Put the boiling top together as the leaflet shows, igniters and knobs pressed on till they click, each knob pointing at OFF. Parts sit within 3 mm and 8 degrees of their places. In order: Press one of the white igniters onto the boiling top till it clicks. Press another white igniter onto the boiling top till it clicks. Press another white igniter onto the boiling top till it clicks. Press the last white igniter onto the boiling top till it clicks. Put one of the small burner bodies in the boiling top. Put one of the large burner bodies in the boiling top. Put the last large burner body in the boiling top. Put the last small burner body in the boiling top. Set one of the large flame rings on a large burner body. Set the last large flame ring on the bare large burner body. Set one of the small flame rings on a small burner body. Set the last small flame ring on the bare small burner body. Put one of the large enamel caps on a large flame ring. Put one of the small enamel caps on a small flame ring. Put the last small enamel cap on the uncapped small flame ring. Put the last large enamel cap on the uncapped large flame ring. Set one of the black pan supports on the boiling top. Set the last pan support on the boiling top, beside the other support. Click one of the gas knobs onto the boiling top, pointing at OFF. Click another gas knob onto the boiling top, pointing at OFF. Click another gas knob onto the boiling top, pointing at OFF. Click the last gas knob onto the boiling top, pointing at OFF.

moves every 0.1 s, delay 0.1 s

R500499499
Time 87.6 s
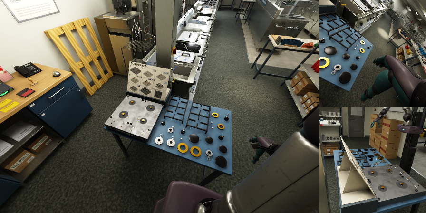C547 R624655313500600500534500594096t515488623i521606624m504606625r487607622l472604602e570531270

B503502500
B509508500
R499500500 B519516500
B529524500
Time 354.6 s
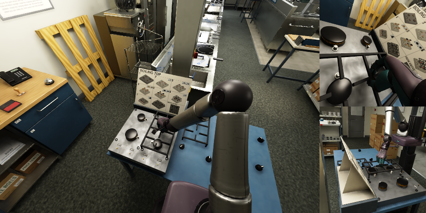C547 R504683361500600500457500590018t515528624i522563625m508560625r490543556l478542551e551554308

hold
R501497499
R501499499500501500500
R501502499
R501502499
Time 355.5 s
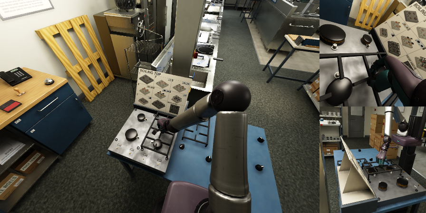C547 R504685361500600500458500591018t515528624i522563625m508560625r490543556l478542551e551556309

hold
hold
R501495499i499486495m499485492
hold
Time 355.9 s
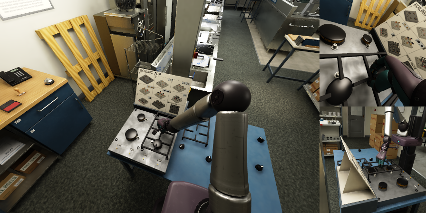C547 R504685361500600500458500591019t515527624i523563625m506560625r490543556l478542551e551556309

hold
R500496499
R499497500
R499497500500499500500
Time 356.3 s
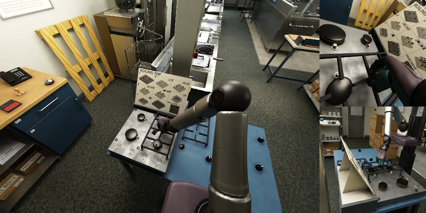C547 R504685361500600500458500591019t515528624i524563625m507560625r490543556l478542551e551556310

hold
hold
hold
hold
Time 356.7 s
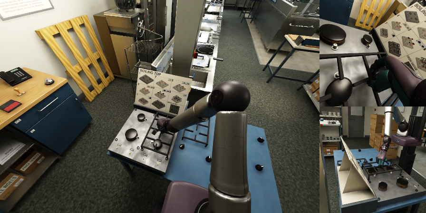C547 R504686361500600500457500590019t515528624i524563625m507560625r490543556l478542551e551556310

hold
hold
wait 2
R501495498500501500500
R501494498
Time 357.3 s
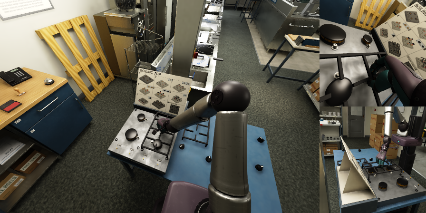C547 R504686361500600500457500590019t515528624i524563625m507560625r490543556l478542551e551556310

hold
hold
hold
hold
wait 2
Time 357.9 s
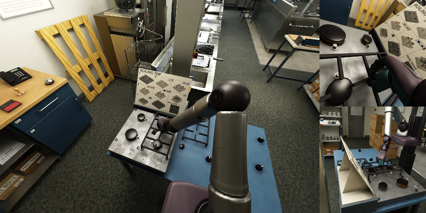C547 R504685361500600500458500591019t515528624i524563625m507560625r490543556l478542551e551556310

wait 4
R500497499
R500499499
R501501498
R501501498
R501501498
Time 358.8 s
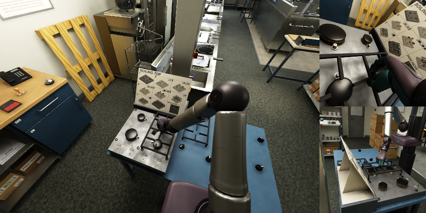C547 R504687361500600500458500591019t515528624i524563625m507560625r490543556l478542551e551557310

R501502498
R501502499
hold
hold
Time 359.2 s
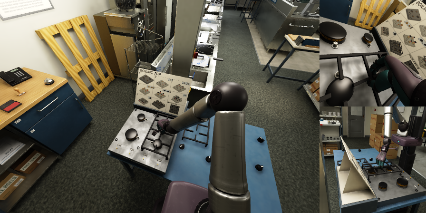C547 R504689361500600500458500591019t515528624i524563625m507560625r490543556l478542551e551559312

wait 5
R500500499t503518495i500493498m499492497
R500499499t499500500i500499500m500499500
Rt500498500i500502500m500502500
R501498498t500497500i500505500m500505500
R503491498t500492499i500511500m500514499r500499502l500499501
R508483500t501490500i500515500m499516500r500500504l500500503
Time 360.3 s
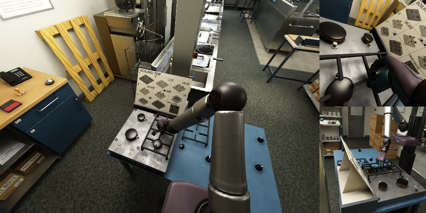C547 R504688361500600500458500591027t515523624i524567625m507564625r490543556l478542551e551558312

R524481507t501493500i500508500m499511500r500499504l500499503
R541485513t500498500m500504500r500497504l501498506
R556491518t500501500r500498504
R563496520t500502500i500499500m500499500r500499505l500500503
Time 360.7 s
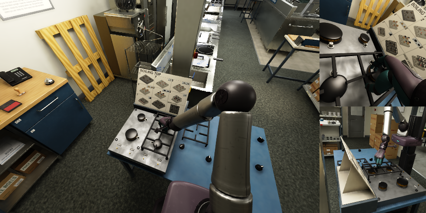C547 R512683365500600500458500591047t515516624i524577625m506577625r490540561l478540556e559555308

R564498521500499500500l500500502
R564499521
R564499522r500500501
R565500521500499500500
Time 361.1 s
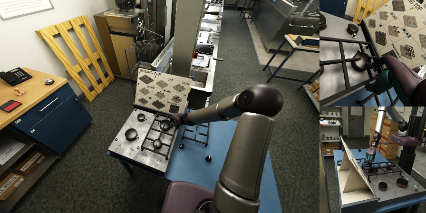C547 R533683372500600500457500590044t515517624i524576625m506576625r490540565l478539559e576558306

R565501522
R565503521
R564505522501499500500
R563509521
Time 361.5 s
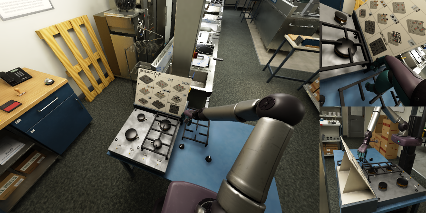C547 R555683380500600499456501590044t515517624i524576625m506576625r490540566l478539559e591565303

R559517519
R552524517
R535528511
R518527506500500500500
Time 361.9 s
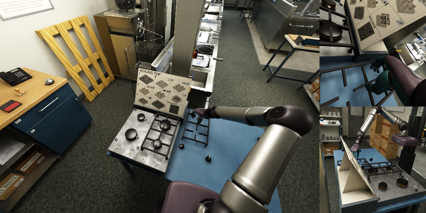C547 R574689387500600500456500590044t515517624i524576625m506576625r490540566l478539559e601577302

R506518501
R501509499
hold
hold
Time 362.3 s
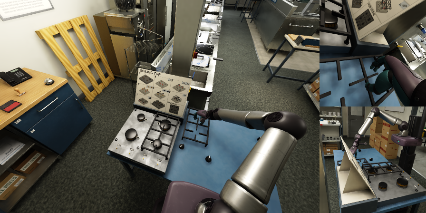C547 R577696388500600500455500590044t515517624i524576625m506576625r490540566l478539559e603581303

hold
hold
hold
R499499500
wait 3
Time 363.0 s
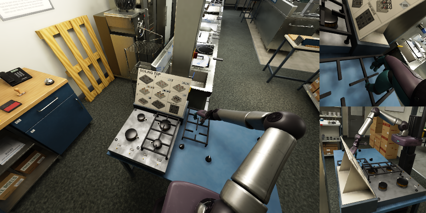C547 R577696388500600500455500590044t515517624i524576625m506576625r490540566l478539559e603581303

R499504499
R499508499
R499515499
R500517500
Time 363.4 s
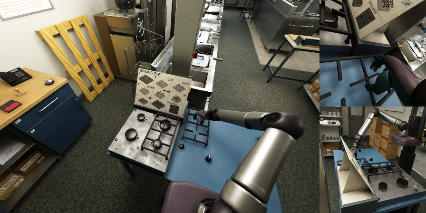C547 R576698388500600500456500590044t515517624i524576625m506576625r490540566l478539559e603583304

R499518500
R499514500
R499509499
hold
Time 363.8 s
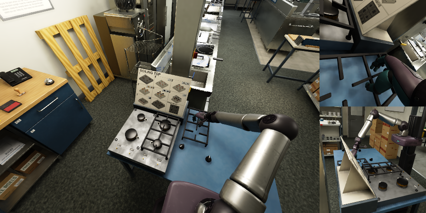C547 R576704388500600500455500589044t515517624i524576625m506576625r490540566l478539559e604588305

hold
hold
Rt500505500i500495500m500495500
hold
Ri500496500m500495500
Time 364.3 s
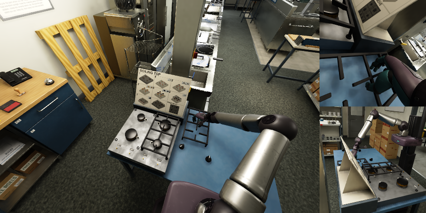C547 R576704388500600500455500590037t515521624i524573625m506573625r490540566l478539559e604588305

Rt500504500i500496500m500495500
Ri500496500m500495500
Rt500504500i500496500m500495500
Rt500504500i500496500m500495500
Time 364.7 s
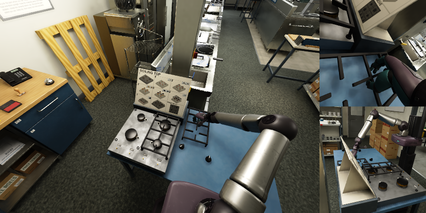C547 R576704388500600500455500590028t515524624i524568625m506567625r490540566l478539559e604588305

Rt500501500i500496500m500495500
Rt500499500i500495500m500495500
Rt500506499i500498499m500498499
Rt502521494i499492497m500493496r500500498l501500498
Rt503533488i498487495m499488493r500500497
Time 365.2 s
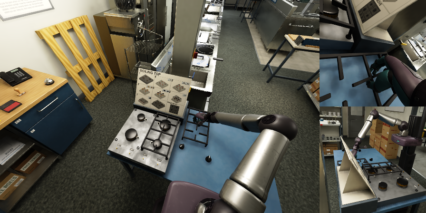C547 R576704388500600500455500590023t515526624i524565625m507562625r490540565l478539559e604588305

Rt504532488i498486495m499487494r500500497l501501497
Rt503523492i499489497m499490496r500500497
Rt503522493r500500497l501500498
Rr500500497l500500498
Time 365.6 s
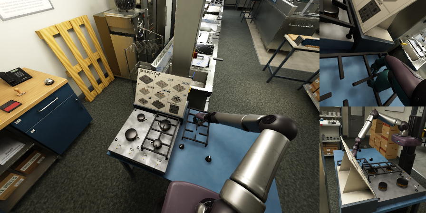C547 R576704388500600500455500590020t515528624i523565625m507562624r490540562l479540556e604588305

R500498500r500500497l500500498
R500497499
Rr500501497l500501498
R500496499t503526490i499488496m499489495l500501498
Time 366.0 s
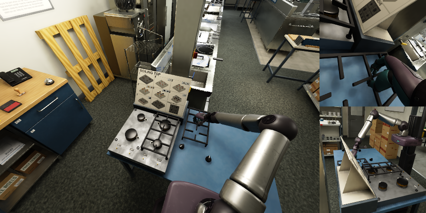C547 R576704388500600500455500590020t515528624i523565625m507562625r490540558l479540553e604588305

Rt504529488i499486495m499487494
R500495500t504532486i498484494m499485493r499501499l500501499
R499494500t504532487l500501499
R499493500r500501499
R499491499i499485495r500502499
R500485499
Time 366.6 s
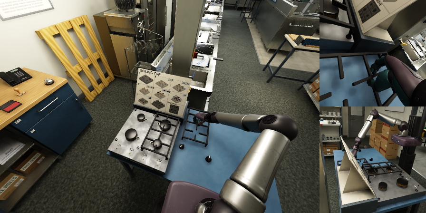C547 R576704388500600500455500590019t515529624i522564625m507562625r490542556l478542551e604588305

R501478499
R501467499
R500453497
R498443493
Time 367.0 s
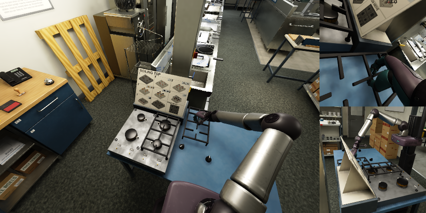C547 R576697388500600500456500590019t515529624i523564625m507562625r490543556l478542551e603581303

R496438488
R493440480
R490444472
R487453462
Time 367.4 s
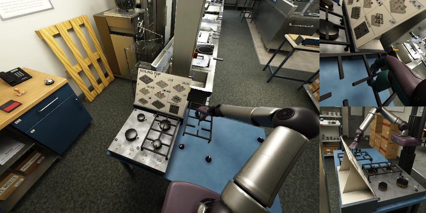C547 R575678384500600500456500590019t515529624i523564625m507562625r490543556l478542551e599564294

R484463454
R482475448
R480484445
R477491444
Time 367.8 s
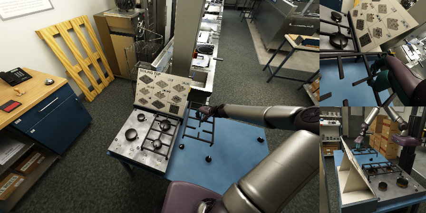C547 R569667369500600500456500590019t515529624i523564625m507562625r490543556l478542551e598552283

R474494445
R467496450
R460496457
R450496471
